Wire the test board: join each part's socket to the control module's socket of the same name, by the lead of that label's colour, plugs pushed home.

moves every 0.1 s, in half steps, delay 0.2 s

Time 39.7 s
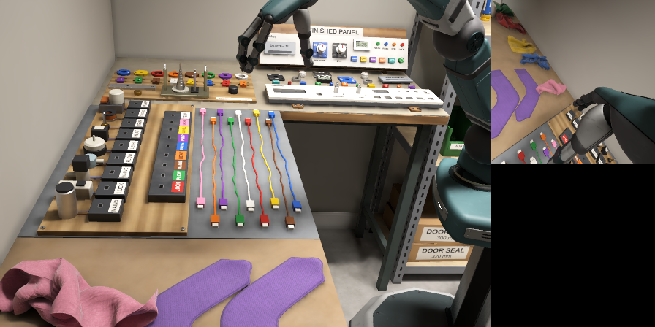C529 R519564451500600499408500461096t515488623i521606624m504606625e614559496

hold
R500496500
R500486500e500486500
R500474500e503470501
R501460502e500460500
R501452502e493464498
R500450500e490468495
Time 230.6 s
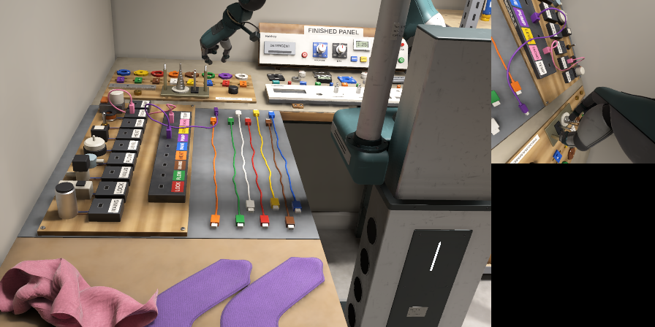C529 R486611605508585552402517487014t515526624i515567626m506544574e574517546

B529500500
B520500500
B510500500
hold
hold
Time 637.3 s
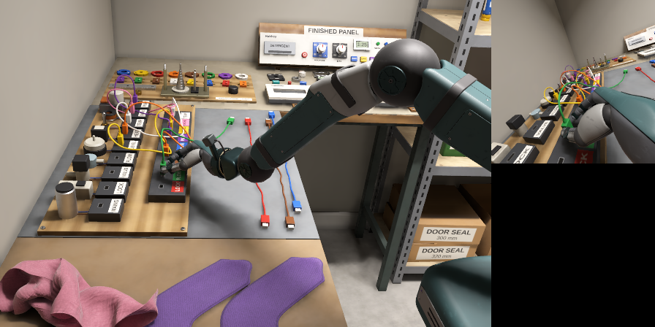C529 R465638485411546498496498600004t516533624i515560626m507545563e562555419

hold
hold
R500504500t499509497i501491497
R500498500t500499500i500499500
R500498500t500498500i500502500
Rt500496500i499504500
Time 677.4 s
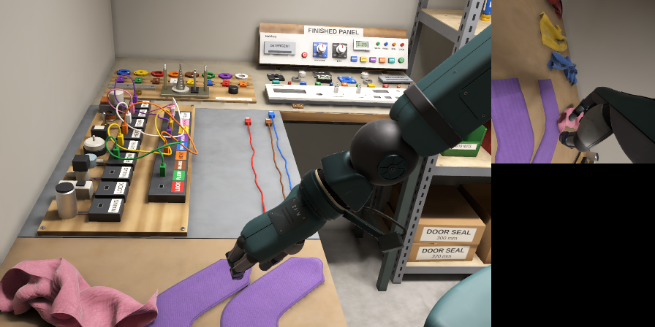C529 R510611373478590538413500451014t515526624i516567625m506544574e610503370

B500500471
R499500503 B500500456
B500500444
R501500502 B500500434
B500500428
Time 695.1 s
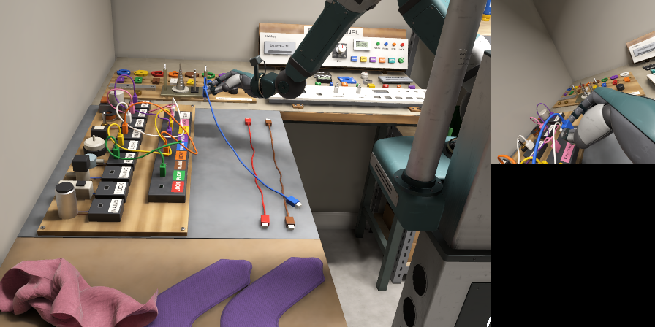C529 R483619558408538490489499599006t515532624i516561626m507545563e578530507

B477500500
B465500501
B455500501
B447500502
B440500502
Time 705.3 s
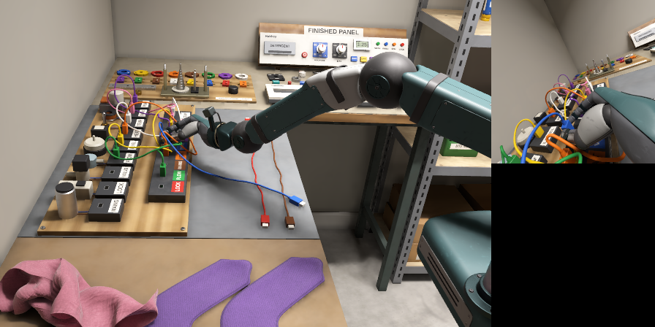C529 R460637520407537497496498600006t515531624i516560626m507545564e568569450

R510500503
hold
hold
hold
R500500500498500501500
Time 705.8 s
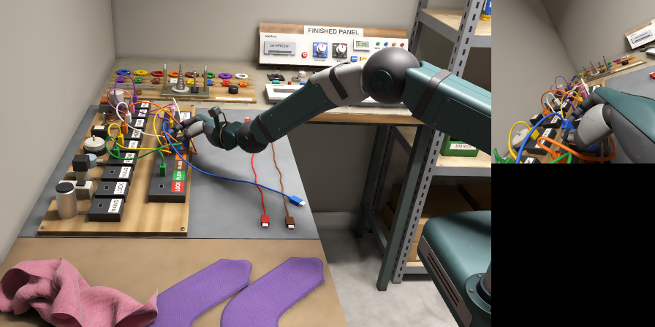C529 R463636521407537498497498600006t515531624i516560626m507545564e569567451

R500500500496500501500
hold
R500502500
R500504500501500502500
R500504500
R500504500
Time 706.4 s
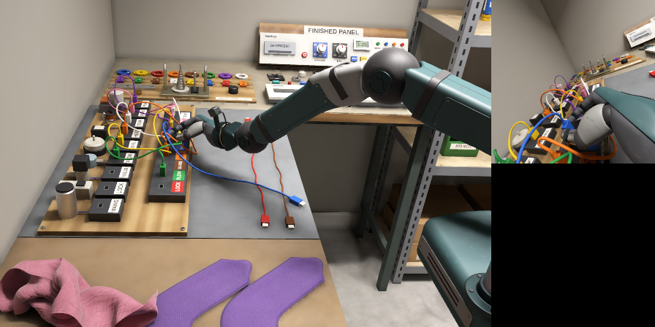C529 R462637521407536498498500600006t515531624i516560626m507545564e568568451

hold
R500504500
R500504500
Rt500508498i501492497
Rt500509498i501491497m500500499
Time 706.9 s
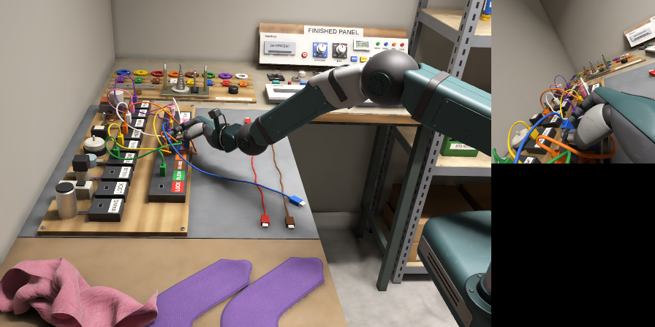C529 R462638521407536498498499600006t515531624i516560626m507545564e568568451

Rt500511498i501490497
Rt501512497i502489496
R500504500t501515496i503485495
Rt501517495i503483494
R501506502t500517494
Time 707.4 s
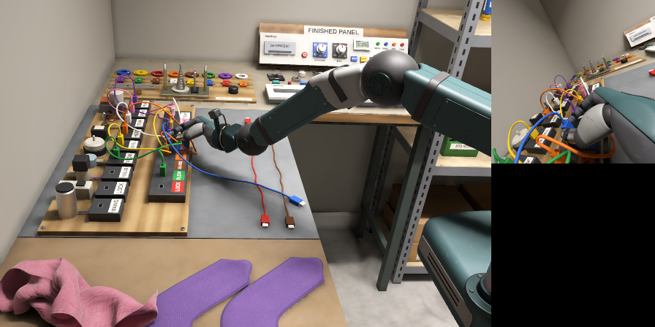C529 R462638521407536498498499600005t516532624i516559625m507545563e568568451

R500508500
hold
R500510500
hold
R500512500
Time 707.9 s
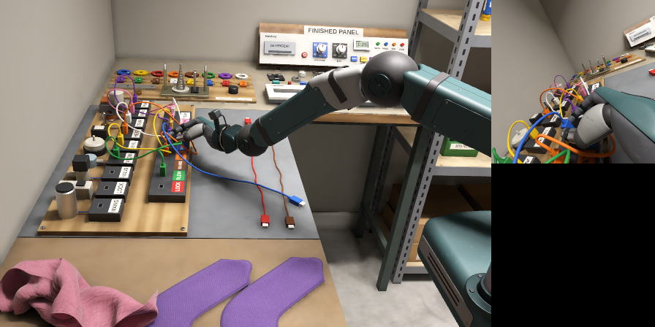C529 R462638521406535498498499600005t516532624i516559626m507545563e568569451

R499512498
hold
R500510500
hold
hold
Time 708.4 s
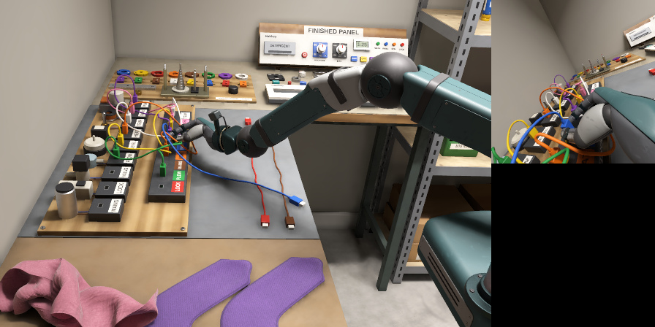C529 R462638521406535498498499600005t516532624i516559626m507545563e568569451

R500504500t500512496i502487495
R500498500t500504499i501496499
Rt500499500i500501500
Rt500497500i499503500
Rt500495500i499505500
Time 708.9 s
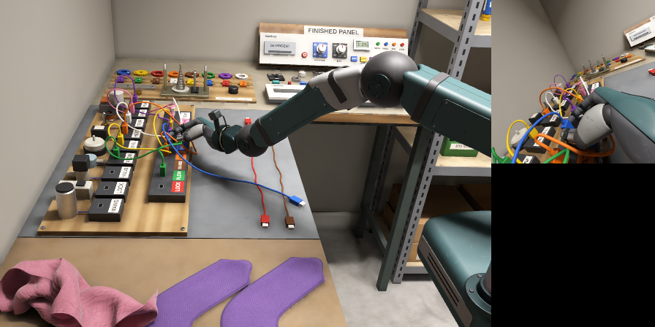C529 R462638521407536498498500600007t516531624i516561626m507545563e568569451

R500498500t500495500i499506500m500500502
R498490501t500498500m499499507
R497480499i500502500m499499505
R497476499
R497478499m500499504
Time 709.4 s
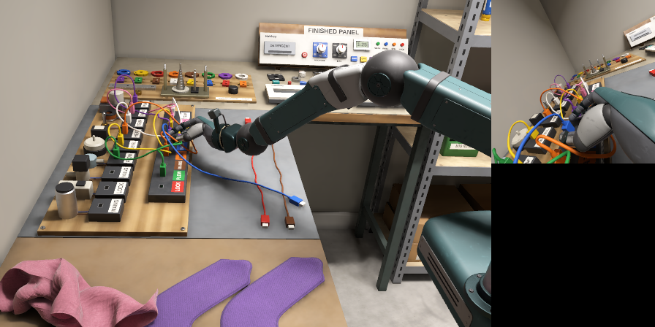C529 R462637521407536498498500600014t516526624i515567626m506544568e568568451

hold
hold
Rm500500502
R500498500m500501502
hold
hold
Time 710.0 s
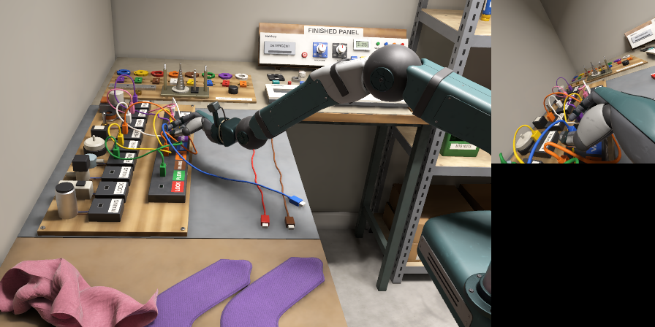C529 R462634521407536498497500600013t516527624i516567626m506542573e569566450

Rt500504500i500494500
hold
Rt499504500i500494500
Rt499504500i500493500
hold
Rt500504500
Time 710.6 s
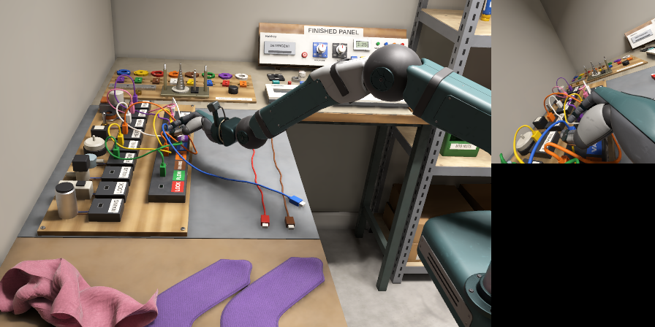C529 R462633521407536498497500600007t515531624i516561626m506543574e569565450

Rt500504500
Rt500502500
Rt501503499i501495498
Rt500502500i500500499
Ri500501500
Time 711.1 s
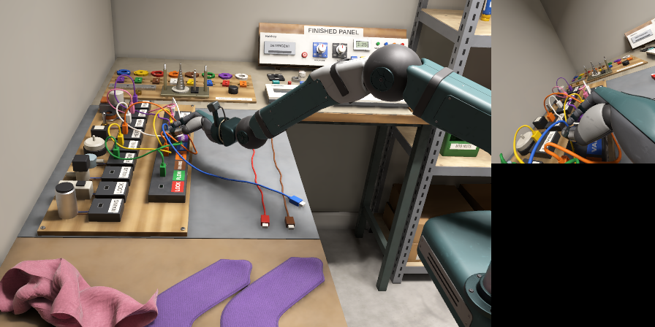C529 R462633521407536498497500600000t515535624i516556626m506543574e569565450

Rt499500500i500501500
R500502500t500505498i501494498m500500499
R500504500t500501500i500501500m500500501
R500508500
R503512501
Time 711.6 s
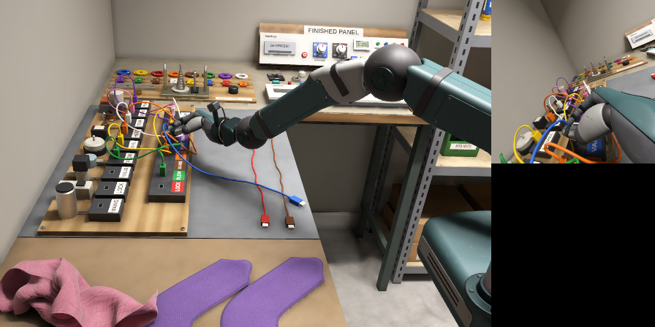C529 R462634521407536498497500600000t515537624i516555625m506543574e569566450

R503516501
R502520499m500500499
R500524500t497500500
R500528500i499500501
R502532499
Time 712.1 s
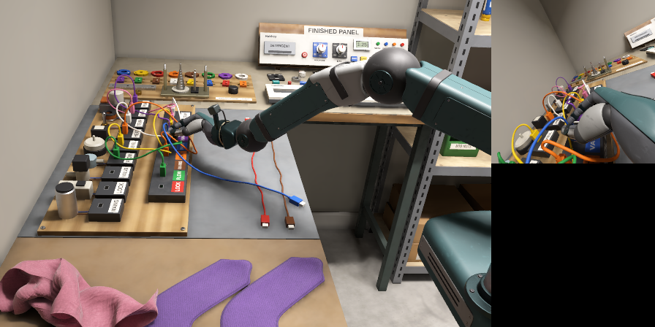C529 R462635521406535498498499600000t518538624i517557625m506543575e568567451

R501532497t494499500
R501532497t493499500
R499526498t493499500i499500500
R497524499t492500500
R499518498i498501500
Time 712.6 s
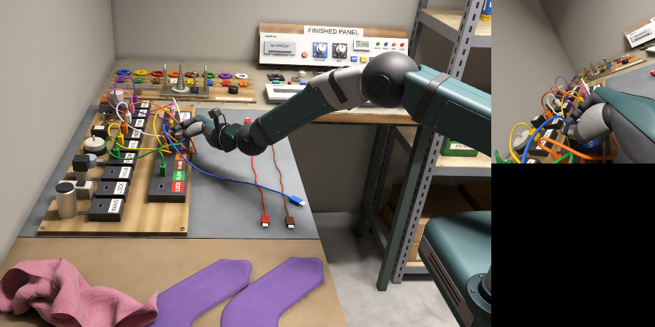C529 R462637522406534498498498600000t518537625i517556626m506543574e568569451

R499510498t492501499
R499502498
R500498500t493500499i499501499
R500500500t493500499
hold
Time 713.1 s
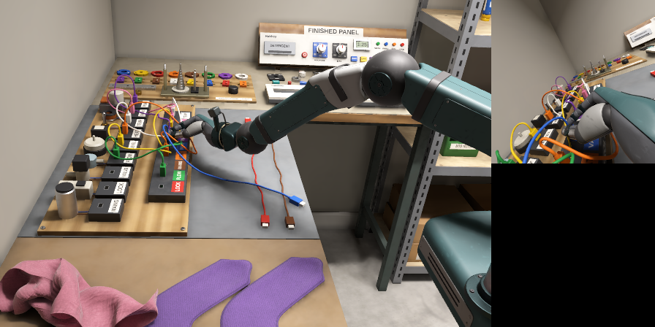C529 R462636521406535498498499600000t515537624i516557626m506543574e568567451

hold
Rt496500500i500499500
R502504499t497489500i499509500
R500502500t497488500
R498500501t498487499
Rt502496500
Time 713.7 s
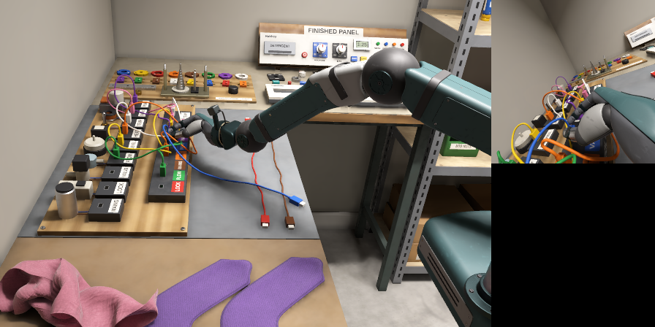C529 R462636521407536498498500600009t511530624i515563625m506543574e568567451

Rt504501500
R502496499
Rt503502500
hold
hold
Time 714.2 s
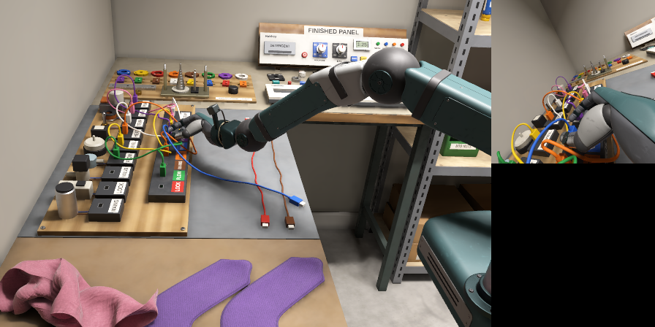C529 R462635521407536498498500600013t514527624i515566625m506543574e569567451

R506494500t500499500i500501500
R513490500
R523482500500502500500
R534476500i500501500
R550458497500504500500
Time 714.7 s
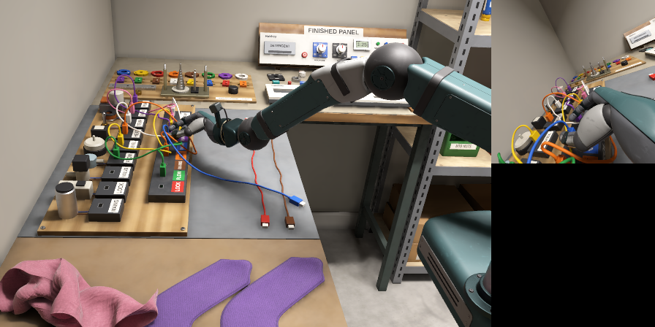C529 R463634521407536498498499600013t515526624i515566625m506543574e569565451

R561438492500504500500
R569416485497506499500
R572404476495504498500
R574414452485504493500
R574436428473504484500
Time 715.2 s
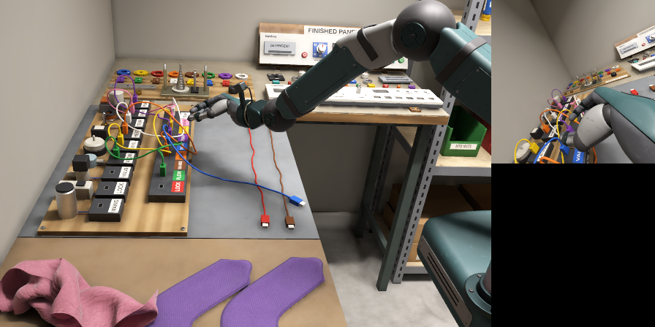C529 R481615519407536502503501600014t515526624i515567625m506543574e580540446

R570464406459502477500
R563488392451504471500
R558500385448504468500
R558502385451506465500
R558502385453506464500
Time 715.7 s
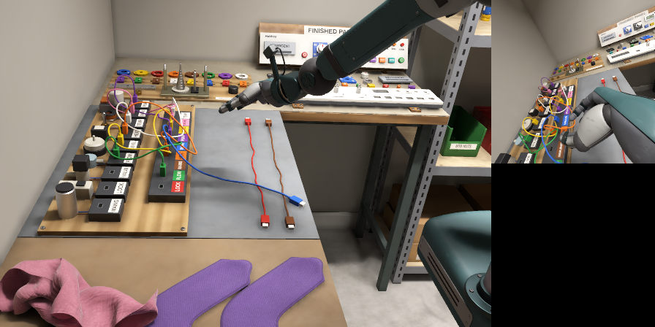C529 R498607497414551491509531595014t515526624i515567625m506543574e594520432

R557500383454508462500
R557500383457508458500
R557502383460508455500
R557502383462506454500
R555502384468506452500
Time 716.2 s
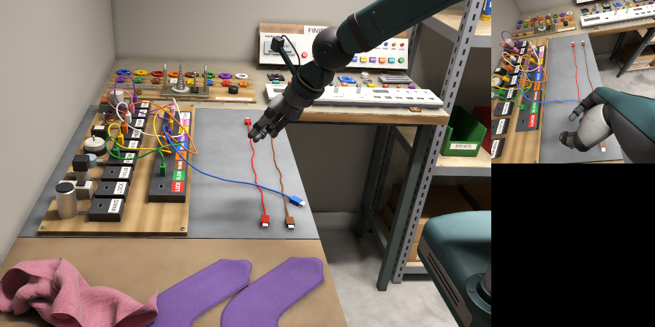C529 R516608463435570470534562571014t515526624i515567625m506543574e607509417

R555502384471504449500
R555502384474504446500
R553502384479500444500
R556502386484498444500
R557504388489494442500
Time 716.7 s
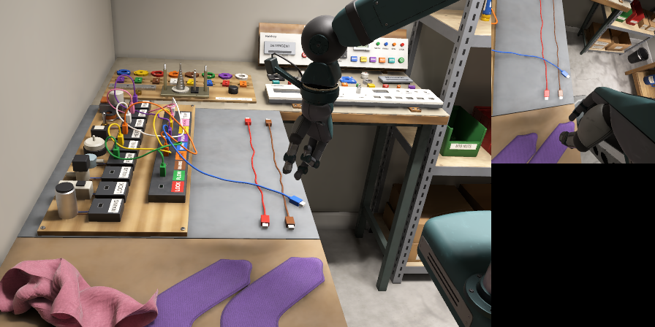C529 R533610432469583453565554553014t515526624i515567625m506543574e606508411

R557504389494492443500
R555504388499488441500
R552504391505484443500
R545504407507482450500
R536504429509484460500
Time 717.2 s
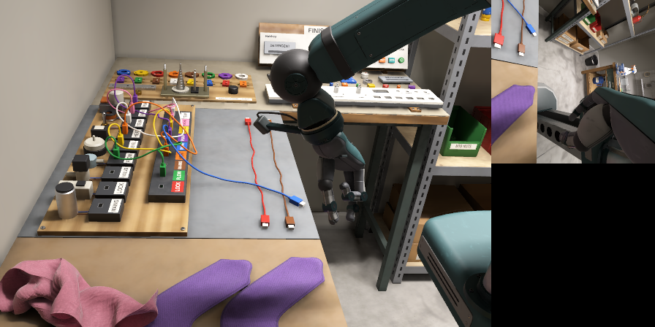C529 R548611404512586451579521557014t515526624i515567625m506543574e598511405

R520502463504490477500
R507500489
hold
R501500502
R500500500500500500500 B501500501
